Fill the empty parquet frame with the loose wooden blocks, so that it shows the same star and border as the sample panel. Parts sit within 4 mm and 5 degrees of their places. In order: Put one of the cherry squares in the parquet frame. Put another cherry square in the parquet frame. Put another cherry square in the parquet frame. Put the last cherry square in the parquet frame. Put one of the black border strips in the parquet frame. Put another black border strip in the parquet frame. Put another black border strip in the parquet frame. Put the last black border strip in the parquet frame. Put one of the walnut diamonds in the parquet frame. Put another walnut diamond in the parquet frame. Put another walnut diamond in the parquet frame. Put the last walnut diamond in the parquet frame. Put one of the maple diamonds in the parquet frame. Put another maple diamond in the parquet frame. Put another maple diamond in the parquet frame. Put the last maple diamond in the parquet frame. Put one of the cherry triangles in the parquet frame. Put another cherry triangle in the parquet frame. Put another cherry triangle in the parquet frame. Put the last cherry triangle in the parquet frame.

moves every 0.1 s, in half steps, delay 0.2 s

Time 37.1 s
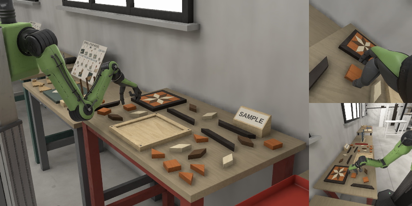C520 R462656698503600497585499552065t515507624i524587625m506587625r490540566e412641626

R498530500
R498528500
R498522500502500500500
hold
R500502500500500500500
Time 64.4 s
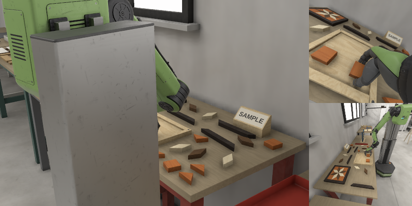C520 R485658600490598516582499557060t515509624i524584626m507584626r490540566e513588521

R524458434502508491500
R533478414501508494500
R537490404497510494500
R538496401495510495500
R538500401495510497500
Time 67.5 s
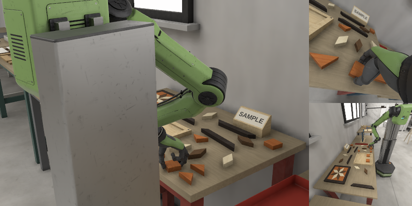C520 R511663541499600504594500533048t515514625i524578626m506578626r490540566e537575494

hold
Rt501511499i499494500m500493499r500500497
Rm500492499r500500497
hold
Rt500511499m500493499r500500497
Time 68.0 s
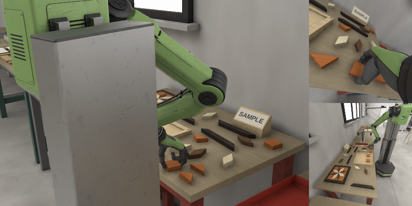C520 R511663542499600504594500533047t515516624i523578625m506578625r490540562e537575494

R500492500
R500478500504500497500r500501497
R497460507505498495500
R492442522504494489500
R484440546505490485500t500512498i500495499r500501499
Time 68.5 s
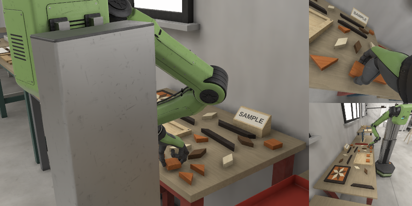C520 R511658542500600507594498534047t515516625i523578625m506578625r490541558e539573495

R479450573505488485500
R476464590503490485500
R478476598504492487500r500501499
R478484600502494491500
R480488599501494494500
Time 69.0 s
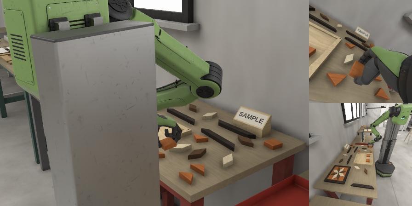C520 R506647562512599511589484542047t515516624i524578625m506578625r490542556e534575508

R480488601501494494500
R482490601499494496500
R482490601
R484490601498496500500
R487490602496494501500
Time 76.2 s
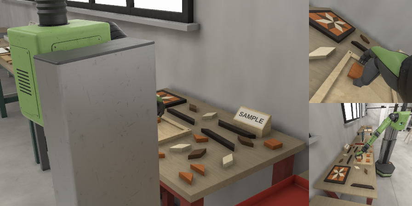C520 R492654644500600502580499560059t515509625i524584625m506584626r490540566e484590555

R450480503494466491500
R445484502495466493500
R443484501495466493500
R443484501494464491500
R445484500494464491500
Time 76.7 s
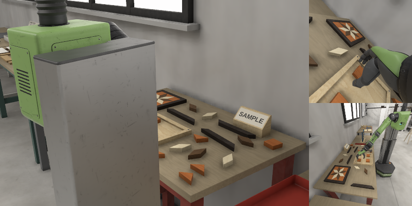C520 R479647644508600498559497581065t515507625i524587625m506587626r490540566e483593554

R445484498497466493500
R444484496497466493500
R444484494496466491500
R442484495499466492500
R444484494499468492500
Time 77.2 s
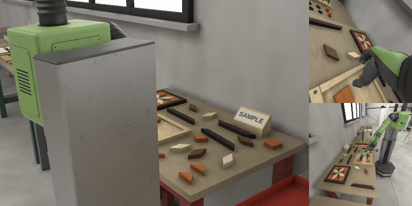C520 R465643644517599498529497596065t515507625i524587625m506587626r490540566e480595552

R456488494499476494500
R469490496499484496500
R484496499500492498500
hold
hold
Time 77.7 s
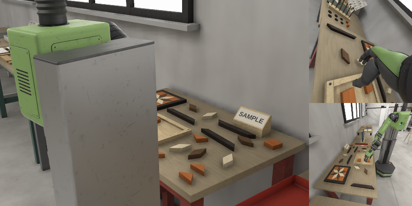C520 R454639642523597502506497600065t515507625i524587625m506587626r490540566e477597551

hold
B501500498
B502500492
B505500482
R500500500 B507500472
R502500500 B510500463
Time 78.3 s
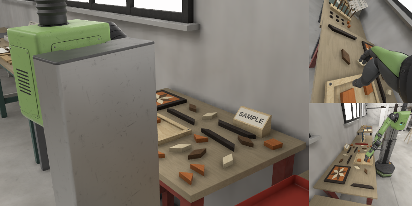C520 R456639643523597502507497600065t515507625i524587625m506587626r490540566e478597552

B512499455
R502500501 B514499447
B516499440
B518499434
B519499429
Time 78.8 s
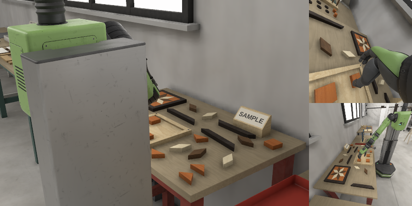C520 R485639644523597498524497597065t515507625i524587625m506587626r490540566e493597551

R502500499 B520499425
B521498422
B522498419
B522498419
B522498419
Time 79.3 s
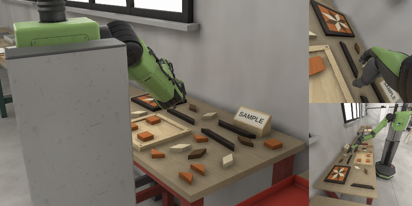C520 R533639636522597491550497587065t515507625i524587625m506587626r490540566e515597543

B522498419
B521498422
B520498426
B519498430
B517499436
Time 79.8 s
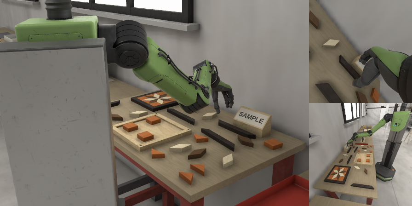C520 R579639613518597485573497568065t515507625i524587625m506587626r490540566e534597530

R498500499 B515499443
B514499449
R498498499 B512499456
B509499464
B507499473
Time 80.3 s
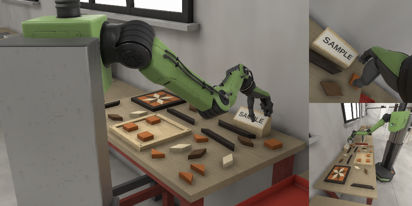C520 R608639587514597482587497550065t515507625i524587625m506587626r490540566e545597517

R498498499 B505499482
R497498501 B502499492
hold
hold
hold
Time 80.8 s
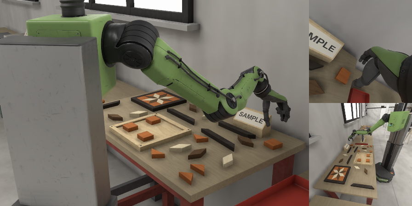C520 R616639578513597481590497544065t515507625i524587625m506587626r490540566e548597514

R500500500
hold
hold
hold
R500512500
R499530502501498503500
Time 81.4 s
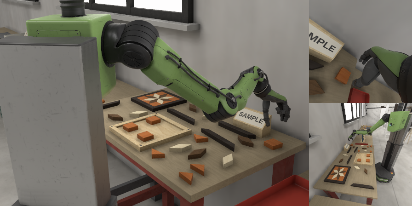C520 R616639578513597481590497544065t515507625i524587625m506587626r490540566e548597514

R499552502501498503500
R499562502503498503500
R499556502503498503500
R499538502
R497518501502498501500
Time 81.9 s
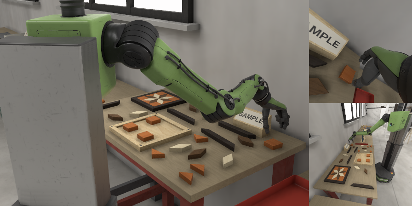C520 R615651578511598483589498545065t515507625i524587625m506587626r490540566e546598515

hold
hold
hold
R500510500
R500522500501502503500
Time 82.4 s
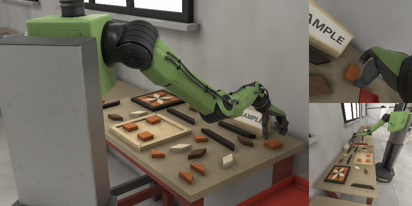C520 R615654579510598484589498546065t515507625i524587625m506587626r490540566e545599515

R498530499503502503500
R500532500503500503500
R500528500
R499520502
R498512499502500501500
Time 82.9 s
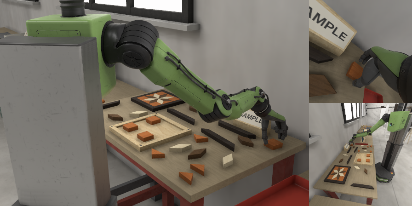C520 R615661579508599485589500545065t515507625i524587625m506587626r490540566e544598518

hold
hold
R500498500t500504500i500495500m500496500
Rt500511500i500487500m500488500
Rt500511500m500488500
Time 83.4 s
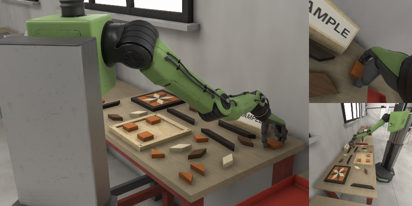C520 R615663579508599486589500545065t515507625i524587625m506587626r490540566e544598518

Rt500510500i500495500m500494500
Rt500500499
Rt500504499i499498500m500498499r500500499
Rt501508499i499495499m500495498r500500497
Rt501511499i499494499m500494498
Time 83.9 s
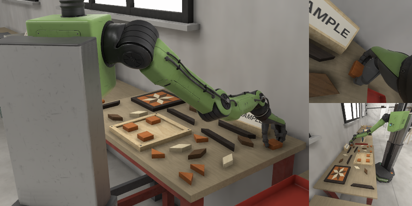C520 R615663579508599486589500545049t515513624i524578625m506578626r490540566e544598518

Rr500500497
Rt500513499i500494500m500494499r500500497
hold
Rr500500497
hold
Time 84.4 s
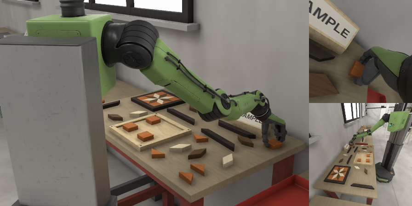C520 R615663579508599486589500545047t515514624i524577625m507577625r490540562e544598518

R500498500r500501497
R500488500498500499500
R500476500
R500462500497500497500r500501498
R498454499497500497500
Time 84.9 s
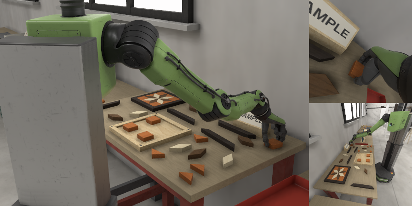C520 R615661579508599485589500545047t515515625i524577626m507577625r490541558e544598518

R500454500497500497500
R499460502499500497500
R499476502
hold
R498498499500500500500
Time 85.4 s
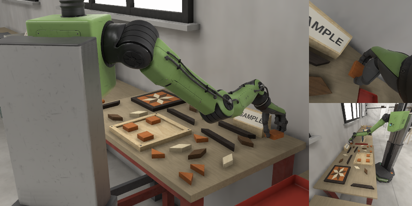C520 R615651579511598484589498545047t515515625i524577626m507577625r490542556e546598515

hold
R500500500
hold
hold
Rt502512499m499494499r500501500 B499500501
B491500511
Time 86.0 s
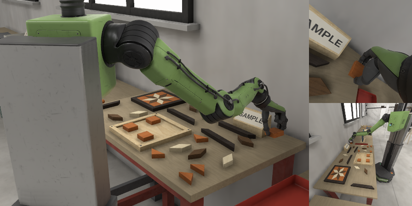C520 R615650579511598483589498545047t515515625i524577626m507577625r490542556e546598515

B479500528
B469499537
R494492493 B467500533
B473500524
R503502499 B487501509
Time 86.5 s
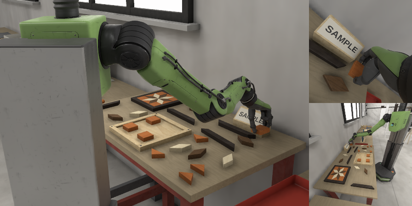C520 R599650588513598485583498556047t516514625i524577626m506577626r490543556e539598516

R506506505 B498501504
Rt500512498 B502501516
R498502508 B501501535
R493496501 B501501550
B500501560
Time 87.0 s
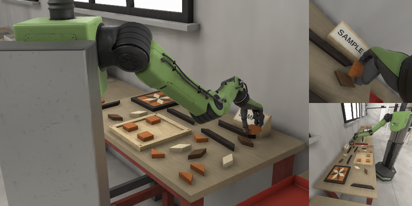C520 R592651595513598486580498561047t516514624i524577626m506577626r490543556e535598519

R497498501 B500501567
B500501572
B501501574
B501501575
B500501573
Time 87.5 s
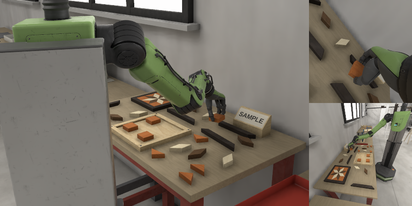C520 R556650628516598489562498578047t515514624i524577626m506577626r490543556e519598541

B500501568
Rt499512499m500494499 B500501560
B501501549
B501501538
R502500499 B500501525
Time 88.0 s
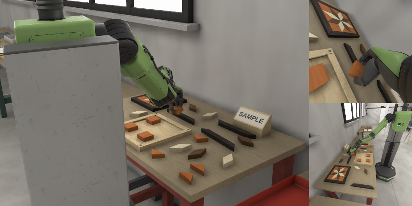C520 R514650651519598494541498591047t514514624i524576626m506577626r490543556e500598558

hold
R503500498
hold
hold
hold
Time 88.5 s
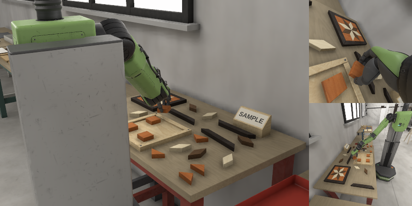C520 R506650654519598495538498593047t514514624i524576626m506577626r490543556e496598560

hold
hold
R502492492500506500500t502512499 B500500500
R504484479500512500500
R507482461501520502500
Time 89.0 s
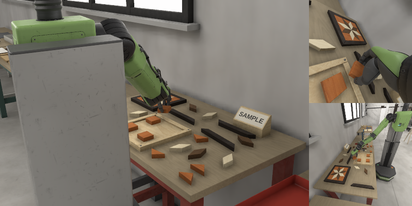C520 R506650654519598494539498592047t514514625i524576626m506577626r490543556e496599560

R511486443499528503500
R511492431500532504500
R511498427502534503500
R509504423502534503500
R508510422501534502500
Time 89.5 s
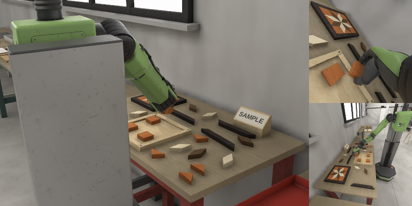C520 R509647638515599491561498579047t515514625i524576626m506577626r490543556e505603550

R506518423501534502500
R504524428501532502500
R502524448502524503500
R501522469502516503500
R500514488501508502500
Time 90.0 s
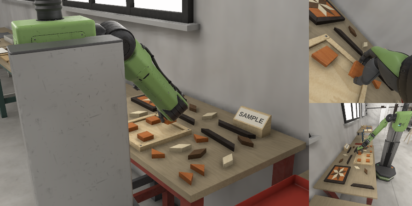C520 R510652620510599490581498559047t515514625i524576626m506577626r490543556e512606539

R501504497
hold
hold
hold
R500508500498500501500
R500518500497498502500
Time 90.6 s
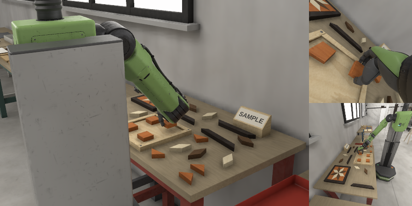C520 R511653618509599491583498556047t515514625i524576626m506577626r490543556e512606538

R498524501
R500524500499498503500
R499520498
R499516498
hold
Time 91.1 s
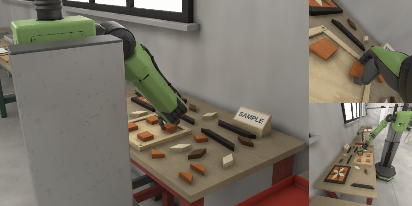C520 R511659618507599489582500557047t515514625i524576626m506577626r490543556e511608538

R500502500500500500500
Rt500512499i499494499
hold
Rt500509499i500495499m500496499
Rt500503500i500499500m500499500
Rt500499500i500501500m500501500
Rt500498500i500502500m500502500
Rt500497500i500504500m500504500
Rt500496500i500505500m500505500
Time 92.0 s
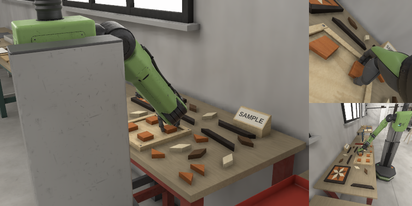C520 R511660618507599489582501557050t515512625i524578626m506578626r490543556e510608538

Ri500506500m500505500r500498504
Rt500499500i500503500r500499505
Rr500499505
Rr500499505
Rr500499505
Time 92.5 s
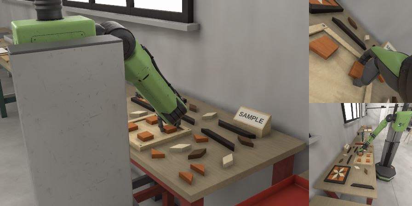C520 R511660618507599489582501557059t515509625i524584626m506584626r490542561e510608538

Rr500499504
hold
R498498501
R498486501
R498470504501500497500
R495454519500492496500
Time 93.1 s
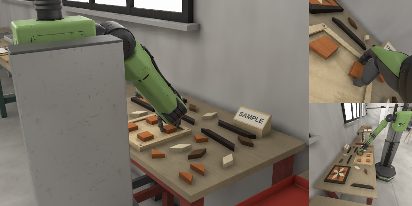C520 R510660618507599489582501557059t515509625i524584626m506584626r490540566e511608538

R490448538500480496500t500503500i500496500m500495500
R483460563499472498500t500511500i500490500
R477478583501466502500m500494500
R472492591502464503500t500503500i500495500m500494500
R468500588502464503500t500499500m500498500
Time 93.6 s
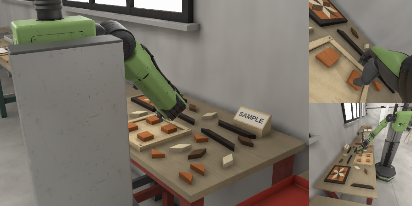C520 R508649628511599490572499569048t515515625i524577626m506579626r490540566e507605546

R469506583503464501500t501504499i500496499m500497499r500500499
R470512575503464501500t500503500i500499500r500500501
R477516555503474501500t500503499i500498499m500497499r500499500
R483518535503482501500t500506499i500497500m500495499r500500498
R491512517t500500499i500501500m500499500r500500499
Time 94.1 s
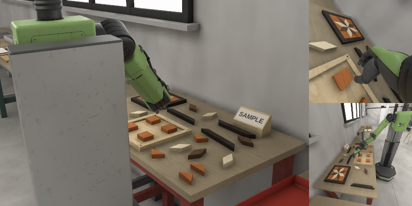C520 R500650651511599495546499589038t515520625i524572625m506574625r490540566e495601558

Rt500499501r500500501
Rt500497501m500502501
Rr500500501
B501500499
B509500492
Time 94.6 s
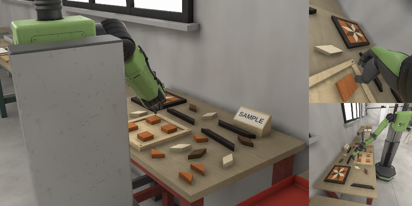C520 R498652654511599496541499591037t515521625i524573625m506573625r490540566e493600560

B523500480
R499502503 B538499465
R500506507 B549498454
B555497449
B556497450
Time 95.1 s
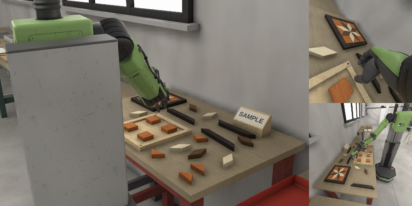C520 R507651659511599496548498588038t515520625i524573625m506573625r490540566e496600568

B550498455
B540498465
B525499477
B510499490
R497494494 B501500490
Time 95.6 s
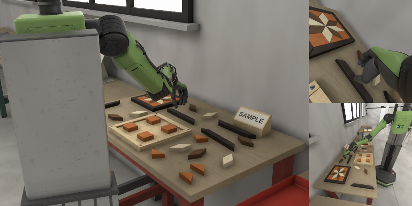C520 R528653671510599493562499579038t515520625i524573625m506573625r490540566e501600580

B499500474
R501498496 B499500455
R506504500 B500500442
B500500437
B500500438
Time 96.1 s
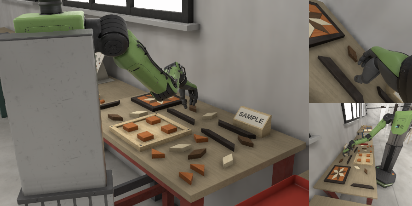C520 R544652660510599493569498572038t515520625i524573625m506573625r490540566e510600571

B500500445
B500500457
B500500474
hold
R496498503
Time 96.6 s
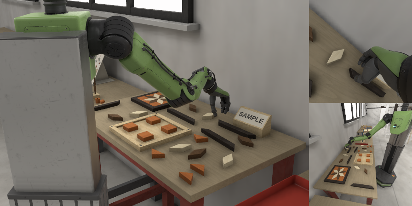C520 R573652634508599491582498557038t515520625i524573625m506573625r490540566e521600555

hold
hold
R501500498
hold
hold
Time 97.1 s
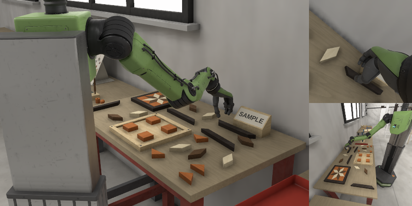C520 R573652633508599491583498556038t515520625i524573625m506573625r490540566e521600555

hold
R500512500
R500526500502500501500
R498536499501498503500
R500540500501498503500
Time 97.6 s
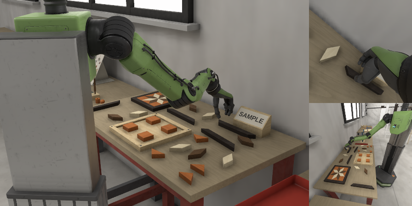C520 R574655633507599491583499556038t515520625i524573625m506573625r490540566e520601555

R500536500501500503500
R501526498
R500514500502500501500
R498504499
hold
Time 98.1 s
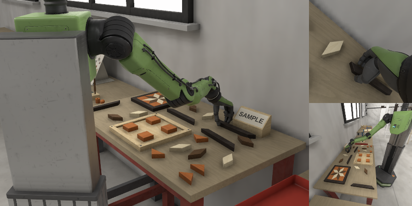C520 R574663633505600492582500557038t515520625i524573625m506573625r490540566e519600557

Rt500505500i500496500m500496500
Rt500513500i500489500m500488500
Ri500488500m500488500
Rt500504499i500499500m500498499
Rt501508497i499498499m500497498r500500498
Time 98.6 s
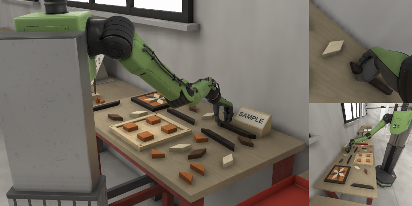C520 R573663633505600492582500557021t515529625i524565626m506565626r490540566e519601557

R500500500t501515495i499495498m500495497r500500497
Rt501515496i499492498m499492498r500500497
Rm499492497r500500497
Rr500500497
Rr500500497
